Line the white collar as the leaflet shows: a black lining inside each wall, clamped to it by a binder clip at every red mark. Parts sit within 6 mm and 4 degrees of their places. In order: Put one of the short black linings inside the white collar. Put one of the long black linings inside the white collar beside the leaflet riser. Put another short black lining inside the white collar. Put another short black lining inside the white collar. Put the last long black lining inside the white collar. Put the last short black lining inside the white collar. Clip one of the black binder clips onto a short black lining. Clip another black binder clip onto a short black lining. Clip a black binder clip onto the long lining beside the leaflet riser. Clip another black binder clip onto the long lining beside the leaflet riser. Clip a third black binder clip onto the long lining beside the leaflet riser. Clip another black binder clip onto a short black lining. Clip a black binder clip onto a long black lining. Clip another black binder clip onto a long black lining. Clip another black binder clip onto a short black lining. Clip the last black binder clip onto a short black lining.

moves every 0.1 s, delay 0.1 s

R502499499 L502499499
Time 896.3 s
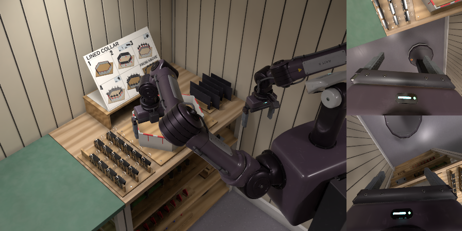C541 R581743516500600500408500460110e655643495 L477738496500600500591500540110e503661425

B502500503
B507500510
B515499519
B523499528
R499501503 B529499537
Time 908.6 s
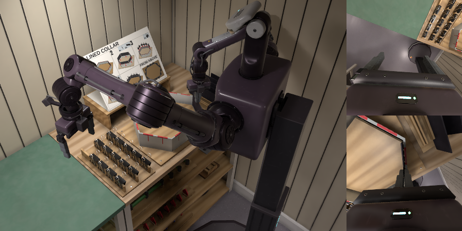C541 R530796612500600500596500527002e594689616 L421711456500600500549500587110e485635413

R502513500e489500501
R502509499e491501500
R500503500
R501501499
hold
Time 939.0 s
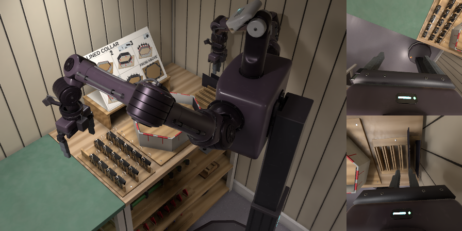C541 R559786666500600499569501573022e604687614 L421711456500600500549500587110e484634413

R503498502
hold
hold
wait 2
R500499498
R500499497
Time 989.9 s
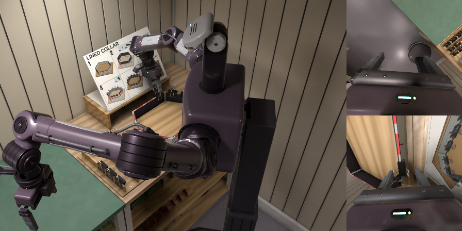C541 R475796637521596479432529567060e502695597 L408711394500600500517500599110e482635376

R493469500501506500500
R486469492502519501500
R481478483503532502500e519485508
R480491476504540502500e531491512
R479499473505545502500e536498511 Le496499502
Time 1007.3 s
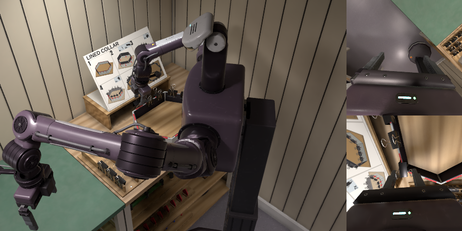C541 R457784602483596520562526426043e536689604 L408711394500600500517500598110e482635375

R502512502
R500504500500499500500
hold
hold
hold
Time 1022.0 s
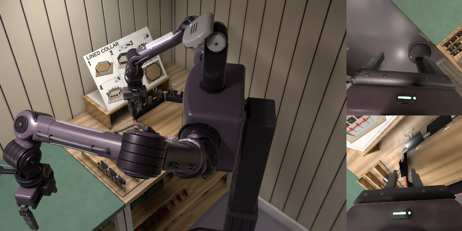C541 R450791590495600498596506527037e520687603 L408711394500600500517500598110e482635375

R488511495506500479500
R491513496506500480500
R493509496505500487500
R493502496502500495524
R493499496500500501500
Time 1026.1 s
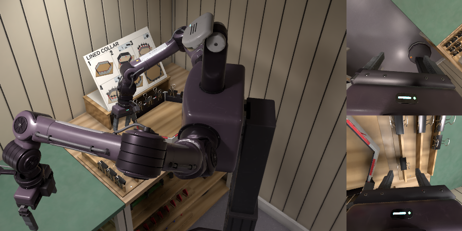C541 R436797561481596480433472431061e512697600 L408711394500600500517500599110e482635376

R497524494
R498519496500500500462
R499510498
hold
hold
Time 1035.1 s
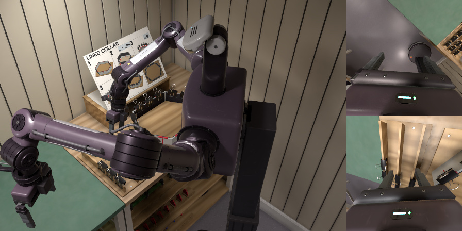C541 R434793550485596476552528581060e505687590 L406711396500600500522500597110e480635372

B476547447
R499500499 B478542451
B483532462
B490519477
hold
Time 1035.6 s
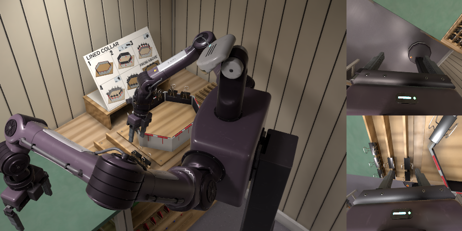C541 R456792541481596480565527571060e533687569 L402712393500600501539499592110e469635361

hold
hold
hold
hold
hold
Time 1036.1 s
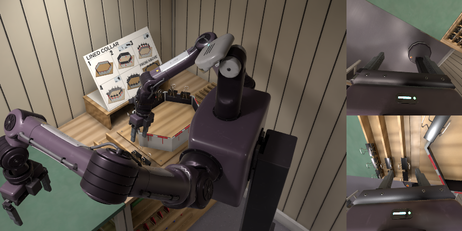C541 R458793542481596480567528569060e536687568 L400712397500600500541500591110e468635360

hold
hold
hold
hold
R500510498
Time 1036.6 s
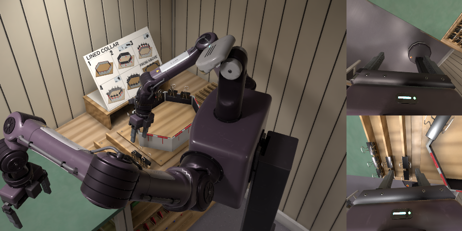C541 R458792541481596480567528569060e535687568 L401712395500600500541500591110e468635360

R498520495
R497526494
R496527494
R497525495
R498519497500500500463
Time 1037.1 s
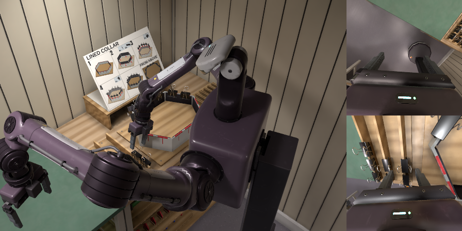C541 R456803539481596480567528569060e530693566 L401712395500600500541500591110e468635360

R500510498
hold
hold
hold
hold
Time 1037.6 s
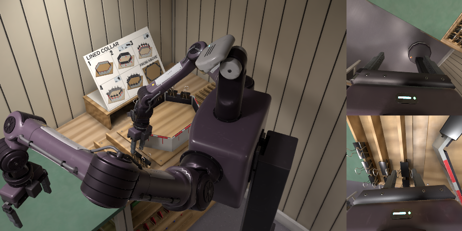C541 R455809538481596480567528569042e527696565 L401712395500600500541500591110e468635359

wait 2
R502497500
R502484500
R501468501
R501455501e509477504
R504451502500501500500e512475504
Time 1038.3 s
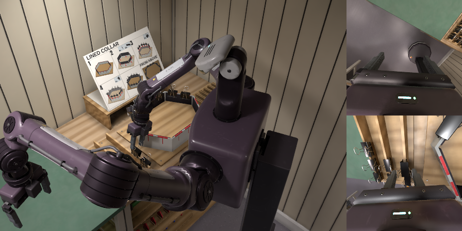C541 R455800538481596480567528569043e530693566 L401712395500600500541500591110e468635359

R512456514502503498500
R523467529504505495500
R532482541506507494500
R539494548506508493500
R541500551506509492500
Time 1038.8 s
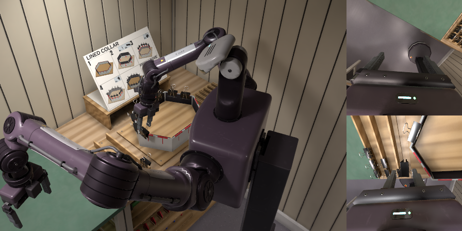C541 R467782552486598488575518564044e543683569 L401712395500600500541500591110e468635359

R541501551507510491500
R540501550507509491500e514498501
R541501550506509491500e510496500
R541501550506509491500
R541501549506509491500
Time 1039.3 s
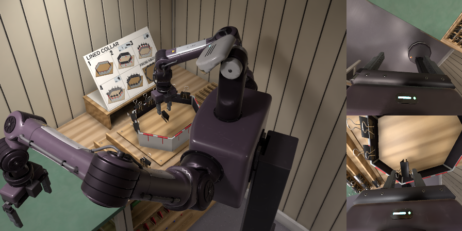C541 R489783580501600500586499551044e555682570 L401712395500600500541500591110e468635360

R541501549505509490500
R541500549505509490500
R541500549505509491500
R540501547505509491500
R535503540504508491500e482502500
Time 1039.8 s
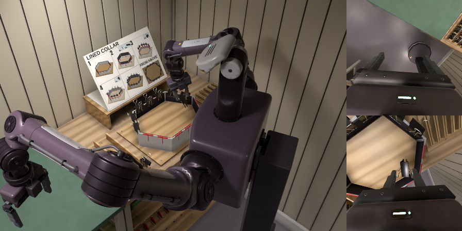C541 R512784608520598507592479534044e557683571 L401711396500600500541500591110e468635360

R527506532503506493500e477502499
R516512519502503496500e480508499
R507515507501501498500e487514499
R502510500
R501503499
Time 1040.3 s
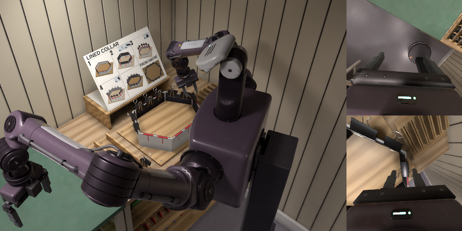C541 R523790620530595508592469526044e550687571 L401712396500600500541500591110e468635360

hold
hold
hold
hold
R500498498
R500498497
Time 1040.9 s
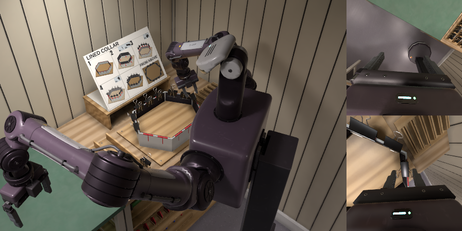C541 R522790620529595508592470526044e550688571 L401711396500600500541500591110e468635360

hold
hold
hold
R501501499
R502503498501500499500
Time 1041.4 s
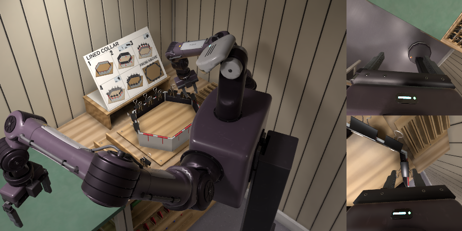C541 R522790620529595508592470526044e550687571 L401711396500600500541500591110e468635360

R504502499
R505499500500500501500
R508497500499500505500
R510497501497500510500
R513497502496500513500e534504501
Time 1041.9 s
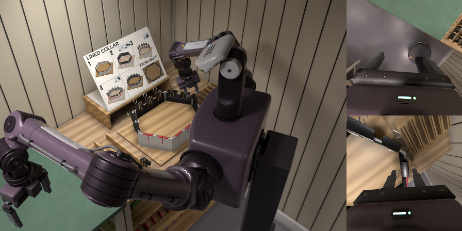C541 R524791620525597507593474526043e553687571 L401712396500600500541500591110e468635360

R514497502496500514500
R511499501498500509500
R506500500
hold
hold
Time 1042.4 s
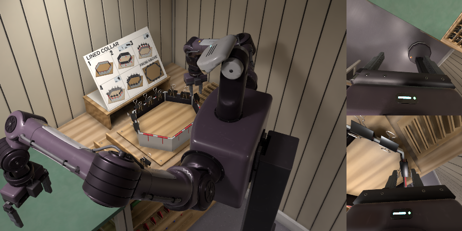C541 R528790621507600503596492527037e568689570 L401711395500600500541500591110e468635360

R508504501497500507500
R513508502495500517500
R514511502494501521500
R511513501494501520500
R510509501496500513500
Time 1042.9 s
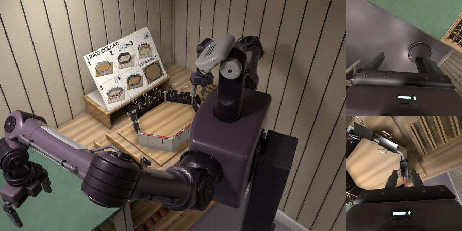C541 R531793622485599496595515527038e577690568 L401711396500600500541500591110e468635360

R510503502499500505523
hold
hold
hold
hold
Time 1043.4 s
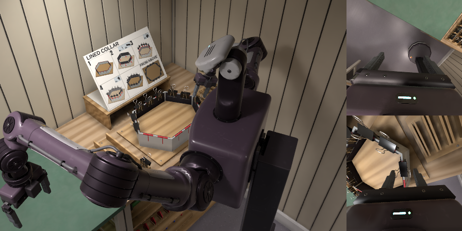C541 R533795623472596492592529526056e580691567 L400712395500600500541500591110e468635360

R503499499500500500500
R502499499
R500499499
R499496498
R503484499
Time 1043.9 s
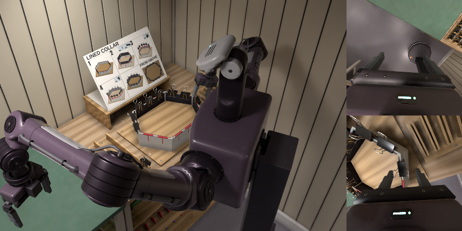C541 R533795623472596492592529526061e580691567 L401712396500600500541500591110e468635360

R506471499
R500468488500498500500
R489473474500496500500
R477486460500494499500
R467499449500492499500
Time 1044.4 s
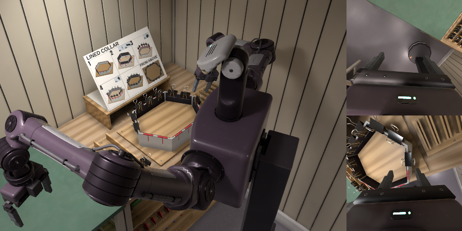C541 R531782616472596492591529530061e589691563 L401711396500600500541500591110e468635360

R463505446500491500500
R463506446500491500500
R464506445499491500500
R464505446499492500500
R464505446500492500500
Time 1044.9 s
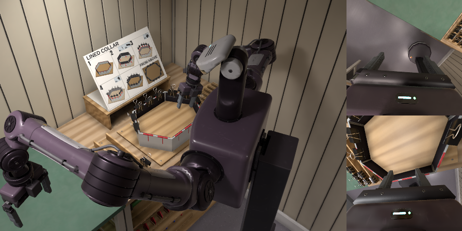C541 R510786586476596487585528545061e589691563 L401712396500600500541500591110e468635360

R463505446500491501500
R463505446500491501500
R463505446500492500500e461497513
R464505446500492500500e454496511
R464505447500491500500
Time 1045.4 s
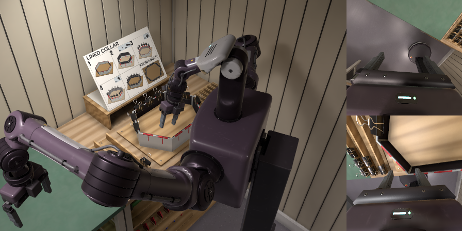C541 R489789557478596484577527558061e574690568 L401711395500600500541500591110e468635360

R465506447500491500500
R466505450500492501500
R474503460500494501500
R483502473500496500500e467501496
R493500487e483498498
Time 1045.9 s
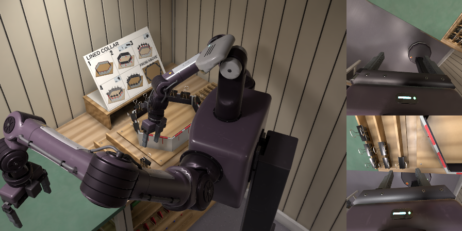C541 R471792532481596481568527568061e548691570 L400712395500600500541500591110e468635360

R499499496
hold
hold
hold
hold
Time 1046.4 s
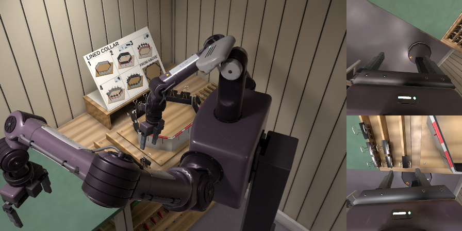C541 R470792530481596481567527569061e544690570 L401711395500600500541500591110e468636360

R501500501
hold
R502500501
hold
hold
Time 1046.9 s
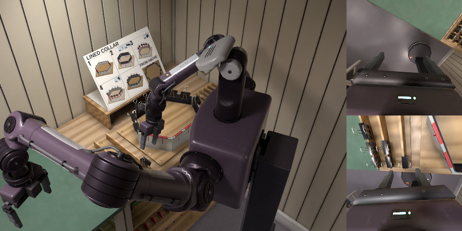C541 R470792530481596481567527569061e544691570 L401712395500600500541500591110e468636360

hold
R499510497
R497521495
R496527495
R495527494
R496523494
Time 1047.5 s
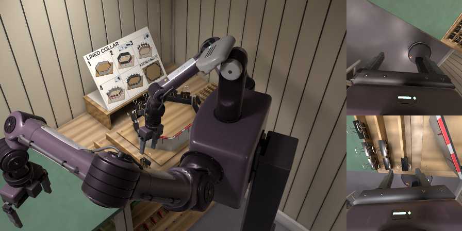C541 R468800529481596481567527569061e540694569 L401712395500600500541500591110e468636360

R497518496499500501462
R499510498
R501502499500500500500
R501499500
hold
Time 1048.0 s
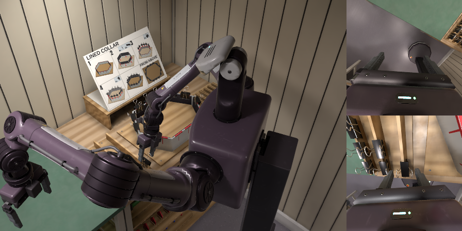C541 R466809527481596480567528569053e535698567 L401712395500600500541500591110e468636360

hold
hold
hold
R501497500
R501483500
R501467500
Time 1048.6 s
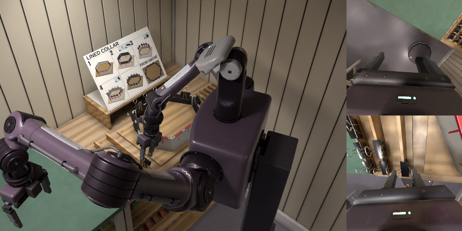C541 R466808527481596480567528569042e535698567 L401712395500600500541500591110e468636360

R502454500e510479504
R505450503501500499500e512477504
R514457517503503497500e519480504
R526469533505507494500
R535484545506509492500
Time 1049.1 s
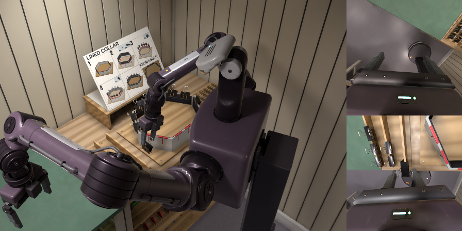C541 R470784532482597484570524567044e544688570 L401712395500600500541500591110e468635360

R540496551507510491500
R542501553507510491500
R543502553507510490500
R543502553507510490500
R543502553507510489500
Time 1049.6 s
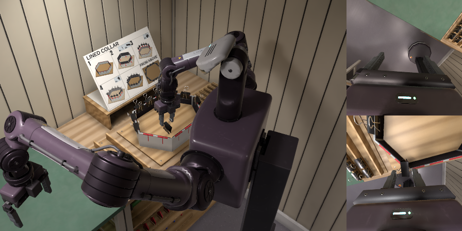C541 R493782560498600498584503554044e562687571 L401711395500600500541500591110e468635360

R543501552507511489500e510499498
R543501551506511489500e506499498
R543501552506510489500e503500499
R542501551505510489500e498500500
R537503544504509490500
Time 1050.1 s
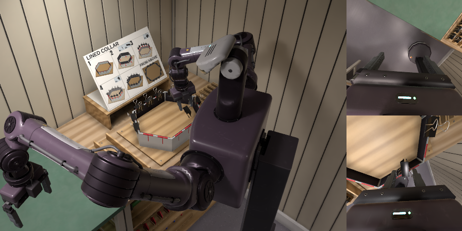C541 R514783586516598506591483537044e569687570 L401712395500600500541500591110e468635360

R530506535504507492500
R520513521503504494500
R509517509
R503511502
hold
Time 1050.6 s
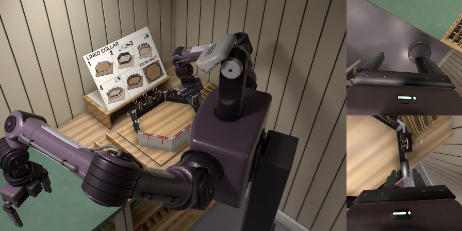C541 R527790602530595508591469526044e566688570 L401711396500600500541500591110e468635360

hold
hold
R500499499
R500501499
R500503499
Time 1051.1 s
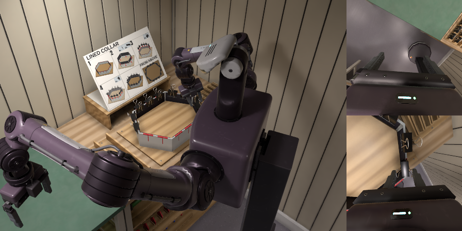C541 R527790602529595508592470526044e566689570 L401711395500600500541500591110e468635360

R502503499
R505501499500501500500
R508499500499501502500
R509497501498500507500
R512497502497500511500
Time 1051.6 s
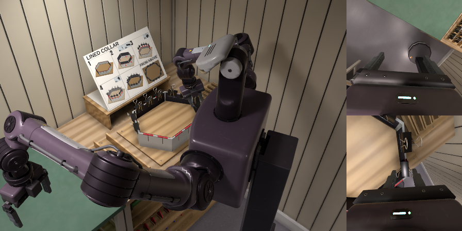C541 R529791603527596507593472526043e567689570 L401712395500600500541500591110e468635360

R514497503497500514500
R513498503497500512500
hold
R504501500500500500500
hold
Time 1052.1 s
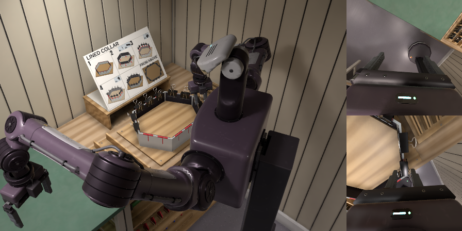C541 R533790604507600502596493527036e584690565 L401711395500600500541500591110e468635360

hold
hold
hold
R509503501498500508500
R513507502495500517500
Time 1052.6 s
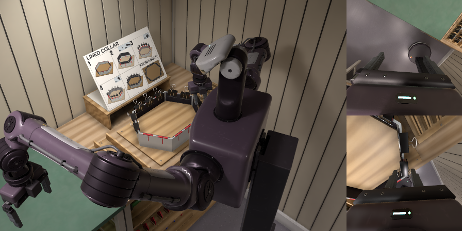C541 R533790604505600502596494527037e584691565 L401712395500600500541500591110e468635360

R513512502494500520500e527509485
R510514501494500519500e518508489
R509509502496500513500
R510504502499500506523
hold
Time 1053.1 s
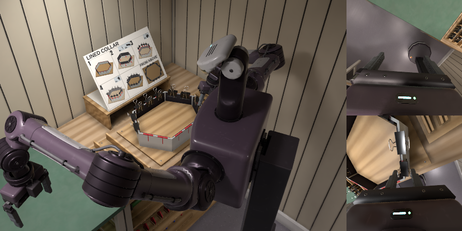C541 R537795605472596491592530526035e597694558 L401711395500600500541500591110e468635360

hold
hold
hold
hold
hold
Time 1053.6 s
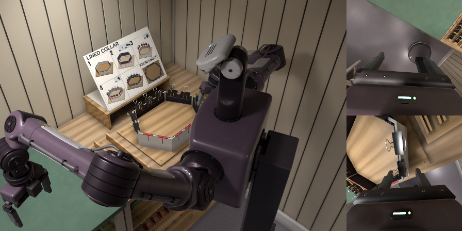C541 R538796605471595492592530526061e598694557 L401711396500600500541500591110e468635360

R500499499
R499496499
R503484500
R506472499
R498469491500498500500
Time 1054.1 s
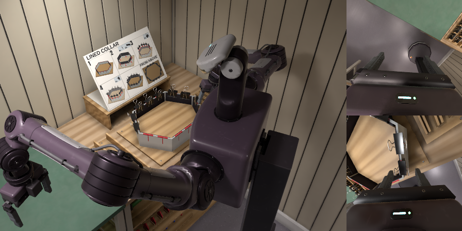C541 R539791606472596493592529526060e599694557 L401711396500600500541500591110e468635360

R486473482500496500500
R470485471500494500500
R457498463500493499500e487501510
R451504459500492499500
R451504459500492500500
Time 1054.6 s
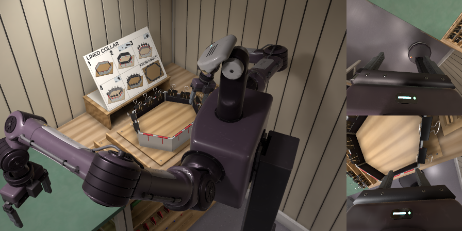C541 R524783592474596490590528535060e600694556 L401712395500600500541500591110e468635360

R454505458499493500500
R454504458500493501500
R454504459500492501500
R453504459500492500500
R453505459500493500500e449491515
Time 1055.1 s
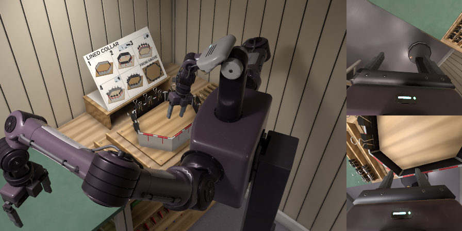C541 R500786572475596486584528546060e584691565 L401711396500600500541500591110e468635360

R453505459500493500500e445490511
R453505459500492500500e441493508
R453503460500492501500e441495502
R454504459500493501500
R454504460500493500500
